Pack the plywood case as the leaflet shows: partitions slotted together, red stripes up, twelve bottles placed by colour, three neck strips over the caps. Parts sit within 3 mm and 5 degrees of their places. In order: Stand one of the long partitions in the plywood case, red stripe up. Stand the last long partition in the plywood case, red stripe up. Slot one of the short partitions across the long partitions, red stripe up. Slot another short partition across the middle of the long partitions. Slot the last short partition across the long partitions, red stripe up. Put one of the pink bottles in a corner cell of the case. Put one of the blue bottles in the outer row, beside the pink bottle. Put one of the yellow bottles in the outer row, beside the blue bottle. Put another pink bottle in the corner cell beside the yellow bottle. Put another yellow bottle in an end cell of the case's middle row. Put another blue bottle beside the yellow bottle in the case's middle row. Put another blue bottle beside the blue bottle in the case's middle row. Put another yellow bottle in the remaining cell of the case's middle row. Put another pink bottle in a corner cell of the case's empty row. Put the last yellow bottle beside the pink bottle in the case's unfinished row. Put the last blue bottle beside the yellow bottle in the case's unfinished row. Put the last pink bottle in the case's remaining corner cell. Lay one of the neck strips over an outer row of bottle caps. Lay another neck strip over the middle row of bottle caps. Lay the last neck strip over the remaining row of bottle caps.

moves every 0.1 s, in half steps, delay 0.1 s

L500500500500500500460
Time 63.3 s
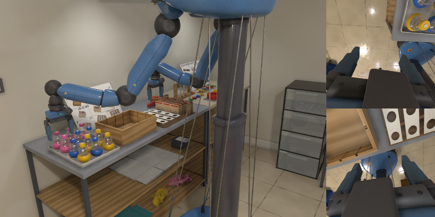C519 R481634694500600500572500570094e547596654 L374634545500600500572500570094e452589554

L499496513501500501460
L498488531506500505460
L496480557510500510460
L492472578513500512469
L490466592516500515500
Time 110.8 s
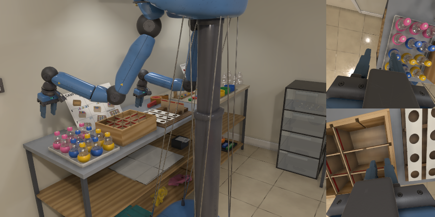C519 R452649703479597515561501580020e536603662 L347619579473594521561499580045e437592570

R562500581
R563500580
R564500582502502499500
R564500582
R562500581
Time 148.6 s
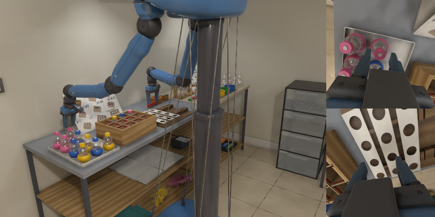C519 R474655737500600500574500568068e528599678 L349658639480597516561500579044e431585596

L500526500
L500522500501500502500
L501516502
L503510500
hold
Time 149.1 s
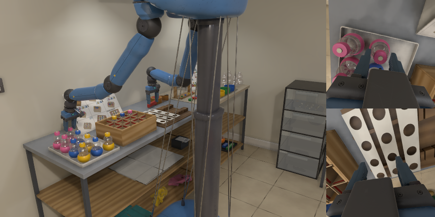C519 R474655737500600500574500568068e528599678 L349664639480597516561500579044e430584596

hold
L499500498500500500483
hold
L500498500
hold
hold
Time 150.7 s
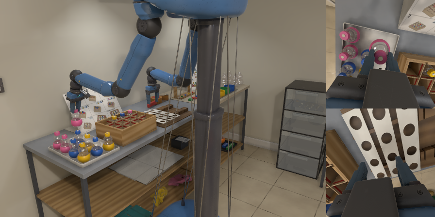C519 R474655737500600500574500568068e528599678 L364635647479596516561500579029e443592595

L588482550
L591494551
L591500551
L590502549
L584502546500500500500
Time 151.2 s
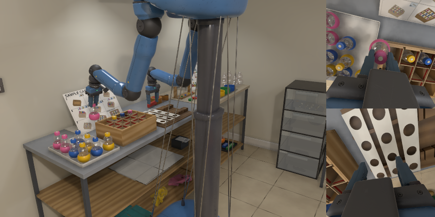C519 R474655737500600500574500568068e528599678 L386633659479596516561500579029e454596597

L567504536
L545508525
L523504513
hold
hold
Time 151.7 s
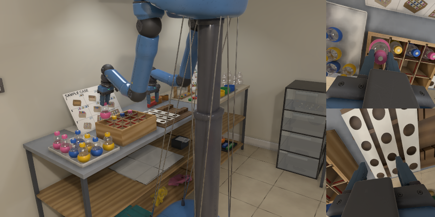C519 R474655737500600500574500568068e528599678 L400634666479596516561500579029e461597597

hold
L498518501
L498538501
L500552500
L500562500
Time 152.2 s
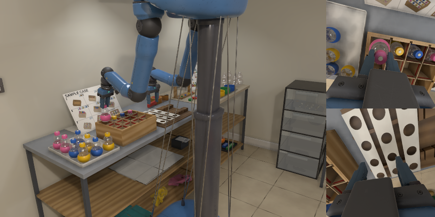C519 R474655737500600500574500568068e528599678 L399639667479597516561500579029e461598597

L500570500
L500570500
L500566500
L502560499
L502542499
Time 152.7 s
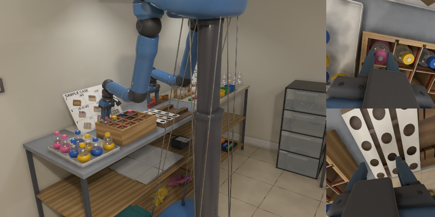C519 R474655737500600500574500568068e528599678 L399660667479597516561500579029e462598596

L500524500
hold
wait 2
L502500499500500500512
hold
hold
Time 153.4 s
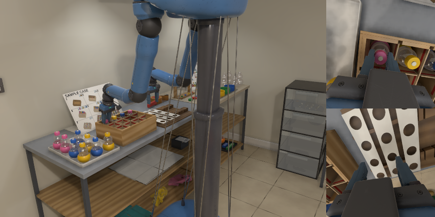C519 R474655737500600500574500568068e528599678 L399663667479596516561500579029e462598595

L500500500
hold
hold
L500490500
L500472500
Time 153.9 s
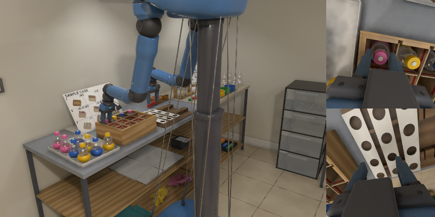C519 R474655737500600500574500568068e528599678 L399663667479596516561500579041e462598596

L505458483500500500503
L511450456
L517460431
L521476414
L524488405
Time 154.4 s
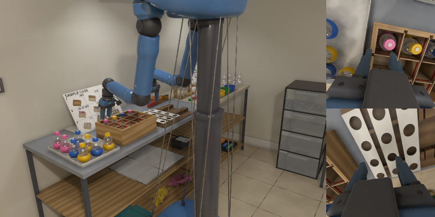C519 R474655737500600500574500568068e528599678 L402652653479596516561500579044e469602585

L523496403499500498500
L523500403
L524502405
L524508407
L522514409
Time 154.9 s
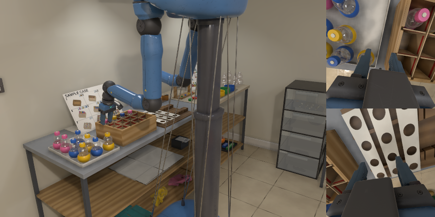C519 R474655737500600500574500568068e528599678 L408652629480597516561499579044e481603572

L519520424
L512528450
L506524475
hold
L500502500
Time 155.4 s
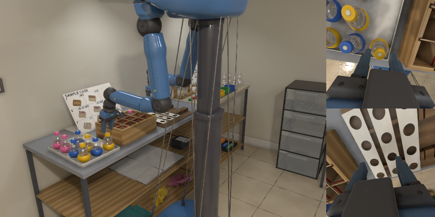C519 R474655737500600500574500568068e528599678 L412657614480597516561500579044e493602565

hold
hold
L502512499
L502524499
L502526499500498500500
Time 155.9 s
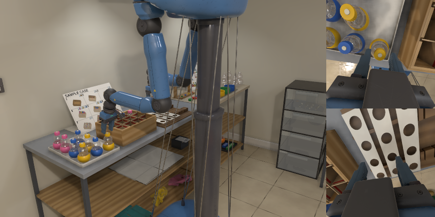C519 R474655737500600500574500568068e528599678 L412660614480597516561500579044e493602565

L500524500
L500516500
L500508500
hold
hold
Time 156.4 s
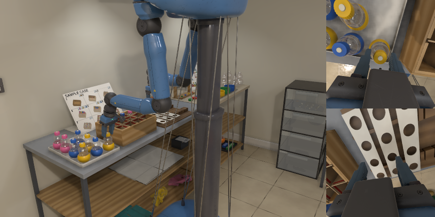C519 R474655737500600500574500568068e528599678 L412664614480597516560500580044e493602565

L500500500500500500483
hold
hold
hold
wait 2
L502480499
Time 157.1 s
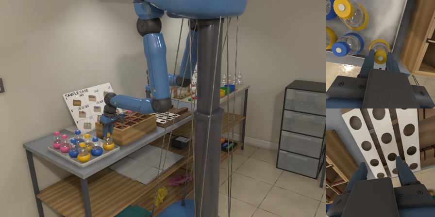C519 R474655737500600500574500568068e528599678 L412664614480597516560500580029e493602565

L502454499
L502428506
L504412515
L513412533
L522422554
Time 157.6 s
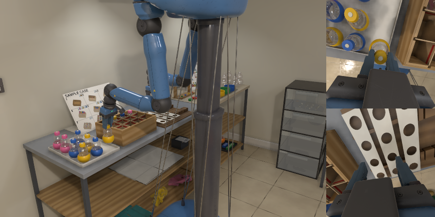C519 R474655737500600500574500568068e528599678 L413647617479597516560500580029e491603565

L530438573
L536454584
L538468590
L539480594
L540490596
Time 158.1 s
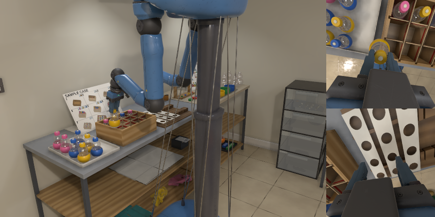C519 R474655737500600500574500568068e528599678 L421634635479597515560500580029e483603570

L540494596
L540498596
L540498596
L540500596
L542500595
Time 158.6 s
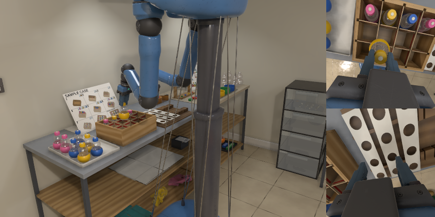C519 R474655737500600500574500568068e528599678 L432632662479597515560500580029e475602584

L542500595
L540498596
L542500595
L539502589
L530504570
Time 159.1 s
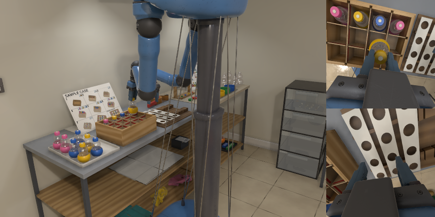C519 R474655737500600500574500568068e528599678 L445633691479597515560500580029e473596608

L520504548
L509502524
L502500506
hold
hold
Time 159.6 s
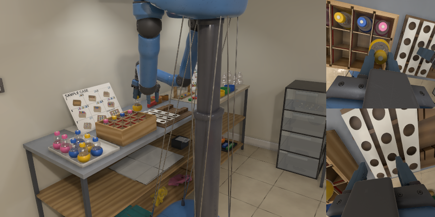C519 R474655737500600500574500568068e528599678 L448634700479597515560500580029e474593614

L500518500500502500500
L500538500
L500554500
L500562500
L500568500
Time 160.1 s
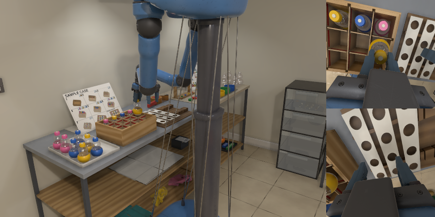C519 R474655737500600500574500568068e528599678 L448641700480597515561500579029e474594613

L500568500
L502566499
L502560499
L500542500
L500522500
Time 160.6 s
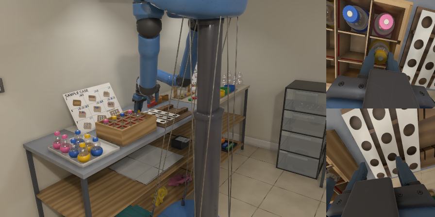C519 R474655737500600500574500568068e528599678 L448660700480597515561500579029e474593613

L500510500
hold
hold
hold
L500502497500500500512
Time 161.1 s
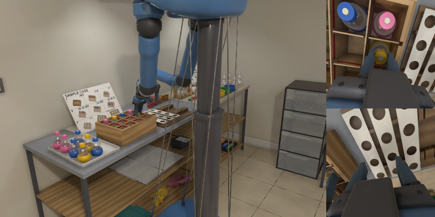C519 R474655737500600500574500568068e528599678 L448663700480597516561500579029e474593613

hold
hold
hold
L501486502
L501466502
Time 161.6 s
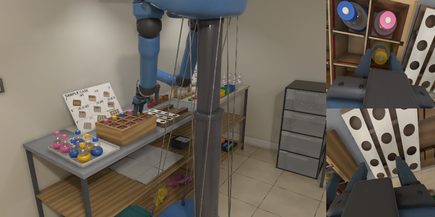C519 R474655737500600500574500568068e528599678 L448662700480597516561500579041e474594613

L492446493
L478432479
L456438461500500500503
L436460441
L425480431
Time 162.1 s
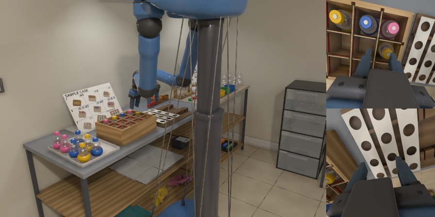C519 R474655737500600500574500568068e528599678 L439648692480597516561500579042e472597605

L420490428
L420494428
L421496430
L421500430
L423500428
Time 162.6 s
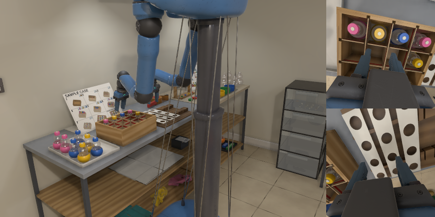C519 R474655737500600500574500568068e528599678 L417646672480597516561499579044e468600594

L423500428
L421500430
L421500430
L421498430
L424500430
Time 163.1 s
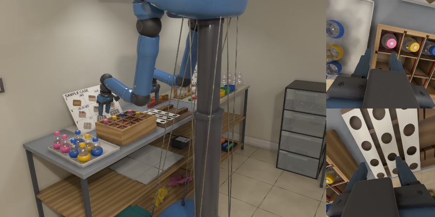C519 R474655737500600500574500568068e528599678 L398646654480597516561499579044e466601588

L424500430
L421502430
L421508430
L425518431
L431532435
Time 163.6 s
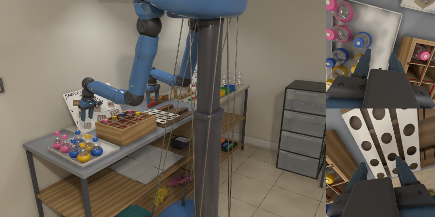C519 R474655737500600500574500568068e528599678 L376648634480597516561499579044e458599586

L445540449
L469544471
L489532489
L498514497
hold
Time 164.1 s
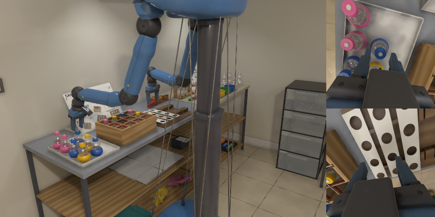C519 R474655737500600500574500568068e528599678 L365657625480597516561500579044e451597584

hold
hold
L501512502
L500524503
L500526503
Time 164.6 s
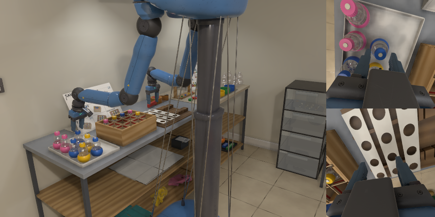C519 R474655737500600500574500568068e528599678 L366660625480597516561500579044e451597585

L501522502
L501516502
L500508500
L500502500
hold
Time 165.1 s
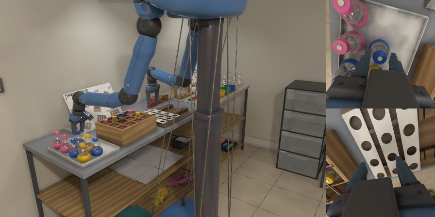C519 R474655737500600500574500568068e528599678 L366664625480597516561500579044e451597585

L502500499498500501483
hold
L500500500500500500500
hold
hold
hold
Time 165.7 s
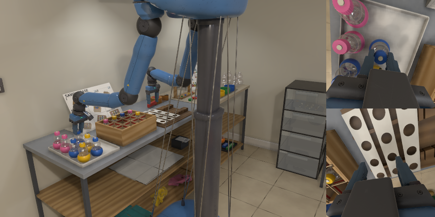C519 R474655737500600500574500568068e528599678 L366664625479597515561501579029e451597585

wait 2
L500478500
L501454502
L505430503
L513412510
L529412523
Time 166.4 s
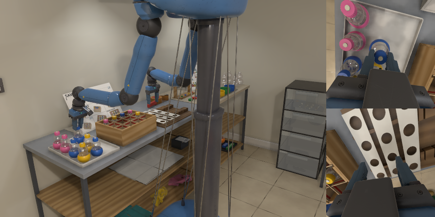C519 R474655737500600500574500568068e528599678 L366652626479597516561500579029e452598585

L545422538
L560438550
L569454558
L575470563
L579482565
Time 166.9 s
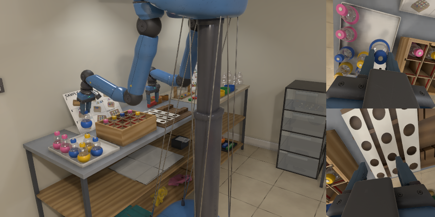C519 R474655737500600500574500568068e528599678 L379635637479596516561501579029e457599587

L579490565
L579496565
L579498568
L579498568
L579500565
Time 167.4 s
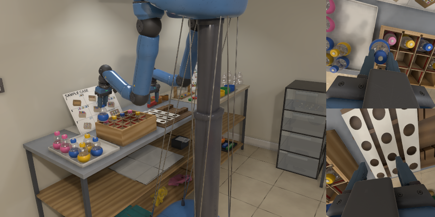C519 R474655737500600500574500568068e528599678 L403632657479597515561501579029e466600591

L579500565
L578500566
L578500566
L578500563
L574502561
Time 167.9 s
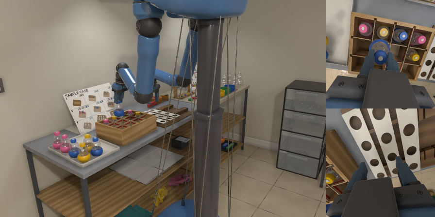C519 R474655737500600500574500568068e528599678 L423633674479597515561501579029e469599596

L558504548
L540506532
L521504517
hold
hold
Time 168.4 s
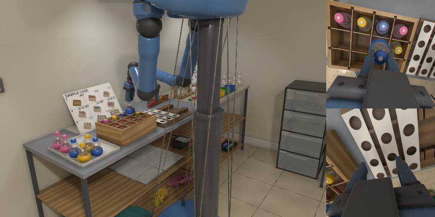C519 R474655737500600500574500568068e528599678 L437634685479597515561501579029e472598602

hold
L499516498502500499500
L497536500
L499554498
L500562500
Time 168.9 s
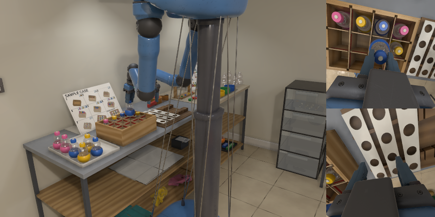C519 R474655737500600500574500568068e528599678 L437638685480597516561500579029e472598601

L500568500
L500570500
L502568499
L502560499
L502542499
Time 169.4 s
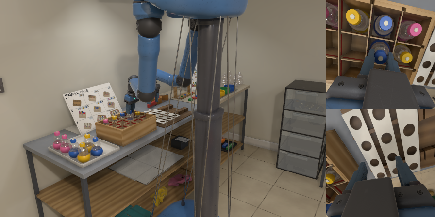C519 R474655737500600500574500568068e528599678 L437657685480597516561500579029e472599599

L500522500
L500510500
hold
hold
L500500500500500500512
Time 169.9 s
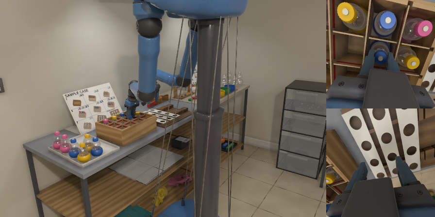C519 R474655737500600500574500568068e528599678 L437663685479597516561500579029e472599600

hold
hold
hold
hold
hold
L500488500
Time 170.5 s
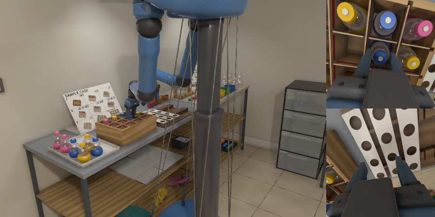C519 R474655737500600500574500568068e528599678 L437663685480597516561500579041e472599600

L502468499
L497448490
L489432476
L478438453500500500503
L469460428
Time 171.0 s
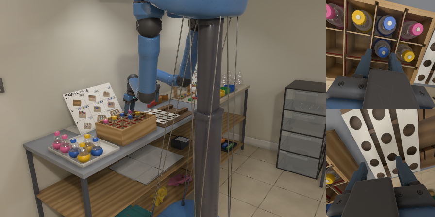C519 R474655737500600500574500568068e528599678 L434649680480597516561499579041e473600595

L461478411
L457488407
L458494405
L460498407
L460500407
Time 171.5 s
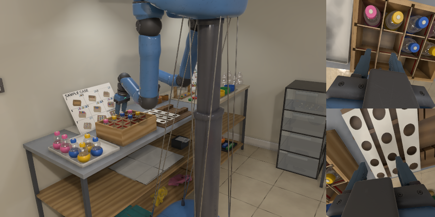C519 R474655737500600500574500568068e528599678 L423646654480597517561499579044e477603578

L458500405
L457500407
L458500408
L460500407
L458502405
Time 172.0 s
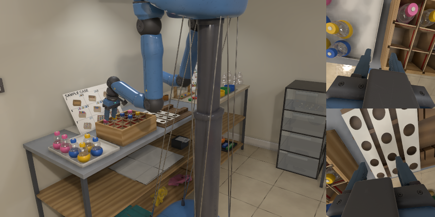C519 R474655737500600500574500568068e528599678 L413646631480597517561499579044e483603570

L458506408
L458510408
L459520410
L462534416
L471542434
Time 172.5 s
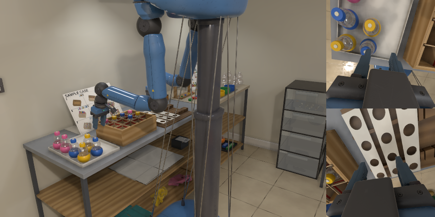C519 R474655737500600500574500568068e528599678 L401650603480596517561499579044e488603570

L483544462
L492534483
L498516494
hold
hold
